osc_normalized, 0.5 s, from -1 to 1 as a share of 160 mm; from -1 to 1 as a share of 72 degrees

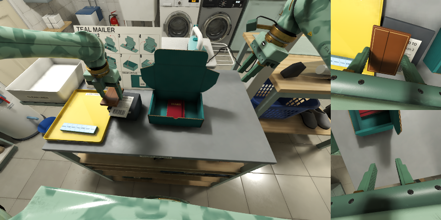R 547 -228 225, 0 26 -96, 100 2 1, 41. L 485 275 118, 1 1 -100, -1 -100 -1, 67. Base. Head 6 53. Camera 133 8 526, 59 7 -80, 11 -99 0

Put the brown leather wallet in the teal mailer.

[0.000, 0.000, 0.000, 0.000, 0.000, 0.000, 0.26, 0.056, -0.905, -0.013, 0.003, 0.002, 0.024, -0.11, 0.000, 0.000, 0.000, 0.000, 0.000]
